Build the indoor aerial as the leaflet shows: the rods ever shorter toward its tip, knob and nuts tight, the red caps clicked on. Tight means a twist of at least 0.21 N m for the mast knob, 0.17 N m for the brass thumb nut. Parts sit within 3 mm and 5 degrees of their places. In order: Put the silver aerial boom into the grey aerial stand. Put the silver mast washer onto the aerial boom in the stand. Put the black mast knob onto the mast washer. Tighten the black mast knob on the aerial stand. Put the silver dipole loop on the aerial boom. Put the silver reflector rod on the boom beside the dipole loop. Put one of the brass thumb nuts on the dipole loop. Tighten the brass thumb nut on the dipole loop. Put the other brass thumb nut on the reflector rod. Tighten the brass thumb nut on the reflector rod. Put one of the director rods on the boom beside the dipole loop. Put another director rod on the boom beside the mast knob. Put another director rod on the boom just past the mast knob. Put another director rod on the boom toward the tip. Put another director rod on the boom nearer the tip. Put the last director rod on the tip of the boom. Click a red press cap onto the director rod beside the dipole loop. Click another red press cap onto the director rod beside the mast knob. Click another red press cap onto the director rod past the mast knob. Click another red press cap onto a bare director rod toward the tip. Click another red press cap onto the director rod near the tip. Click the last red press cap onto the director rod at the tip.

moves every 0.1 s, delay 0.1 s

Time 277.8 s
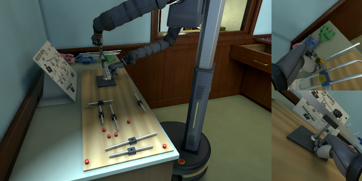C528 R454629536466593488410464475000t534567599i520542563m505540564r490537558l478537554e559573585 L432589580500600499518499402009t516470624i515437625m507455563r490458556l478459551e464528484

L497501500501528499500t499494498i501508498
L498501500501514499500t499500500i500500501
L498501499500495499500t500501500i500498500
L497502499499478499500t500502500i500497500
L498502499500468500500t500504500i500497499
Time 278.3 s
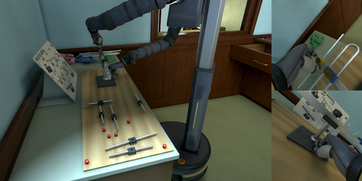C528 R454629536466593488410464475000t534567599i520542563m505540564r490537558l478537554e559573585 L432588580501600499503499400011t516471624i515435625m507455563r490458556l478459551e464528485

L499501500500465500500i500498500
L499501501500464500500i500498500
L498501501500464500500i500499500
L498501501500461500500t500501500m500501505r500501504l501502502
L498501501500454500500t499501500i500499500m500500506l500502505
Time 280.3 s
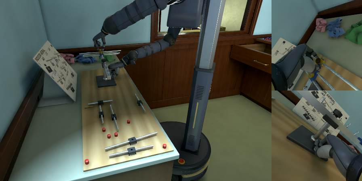C528 R454629536466593488410464475000t534567599i520542563m505540564r490537558l478537554e559574585 L432589580501600499589499454009t515471624i515437625m507457569r490460561l479460555e466533487

L498501499501545499500m500500497l500500498
L498502499501539499500m500500497r500499497l500499498e493484491
L498502500501536499500
L498501500501534499500i503516495m500499498l500499499
L498501500501534499500r499499499l500499499
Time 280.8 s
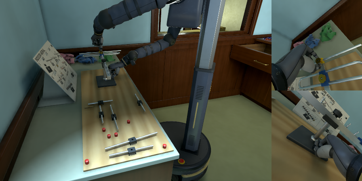C528 R454629536466593488410464475000t534567599i520542563m505540564r490537558l478537554e559573585 L432589580500600499529499404009t515470624i515436625m507456565r490459557l479459552e463526484

L498501500500531499500t501491498i502511497
L498501500500519499500t500497499i500503499m500501500r501500500
L498501500500503500500t500501500i499499500m500501501r501501501l500501501
L498501499500484500500t500502500i500497500
L498502499500470500500t500503500i500496500e499501483
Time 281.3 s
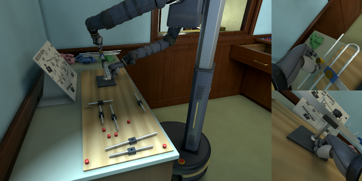C528 R454629536466593488410464475000t534567599i520542563m505540564r490537558l478537554e559573585 L432588580500600499499499400011t515472624i515435625m507456564r491459557l478459552e463526486

L499502500500465500500t500504500i500496500e503509486
L499501500500464500500t500503500m500500501
L498501501500463500500t500502500i500498500m500500505r499501502l500500502
L498501501500462500500m500500506r499501506l500501503
L498501501500456500500t500501500m499500506
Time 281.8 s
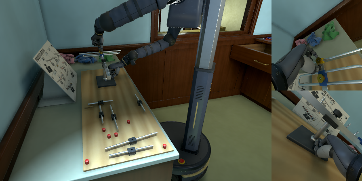C528 R454629536466593488410464475000t534567599i520542563m505540564r490537558l478537554e559573585 L432589580501600500561499421017t515476624i515430625m507457568r490460559l478459553e465531483

L498501501499450500500m499500505l501502503
L499501501499447500500m500500502r500500502l501501503
L499501501499446500500t500497500i500504500m500500502r500499503l501500504e514508545
L498502501499445500500t500496500i500505500
L499502500498449500500i500505500
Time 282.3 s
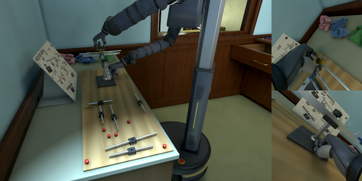C528 R454629536466593488410464475000t534567599i520542563m505540564r490537558l478537554e559573585 L431588580501600501599499516014t515474624i515432625m506457574r490460566l479461559e472537504

L501502500498469500500t500497500i500505500
L500501500499489500500t500499500i500502500
Rt498490508 Lt501494499i501507498m500499499r500500499l500500499
Lt501490498i501511497m500500497r500500497l500500497
Lt501492498i501507498m500500497
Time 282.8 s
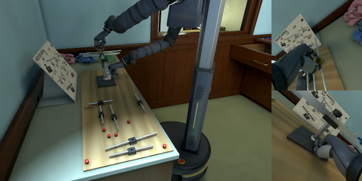C528 R454629536466593488410464475000t534567599i520542563m505540564r490537558l478537554e559573585 L432588580500600500591500542011t515472624i516436625m506456573r490459566l479461559e476537512

Lt501492498i501508498m500500497r500500497l501500497
L498501500500512499500t500494498i500506498m500500497r500500497l501499498e493499487
L497501500500534499500t500494499m500500497l501499498
L498501499500550500500m500500497r500500497l500500498
L499502499501554500500t499492498i501507498m500500497l500500498e483495449
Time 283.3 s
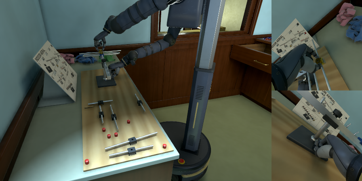C528 R454629536466593488410464475000t534567599i520542563m505540564r490537558l478537554e559574585 L431588580501600500600499510010t516471624i515437625m506456568r490459561l479460555e471537500

L498502499501555499500t499491498i501509498m500500497r500499497l500500498
L498501500500555499500t499490497i502511497m500500497r500499497l500499498
L499501500501550499500t499488497i502512497m500499498e488482473
L498502499501543499500t499487496i502514496m500499498r500499498l500499499
L498502499501538499500t500487496i502515495l500499499
